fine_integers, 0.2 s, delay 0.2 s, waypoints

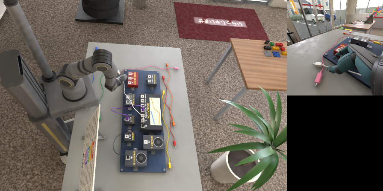R 390 86 52, 5 72 -69, 100 -7 0, 15, tips 13 20 105, 13 59 106, 5 37 62. Base. Camera 89 -705 1184, 29 44 -85, 91 -40 11
38957,8568,5215,-18207,-16891,-7730,1548,1265,1977,10451,1291,5919,10553,548,3652,6182,0,0,0

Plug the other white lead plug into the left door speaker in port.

39343,12403,3244,-17247,-18053,-7000,1548,1275,1964,10453,1283,5869,10548,546,3659,6198,-11,-78,1
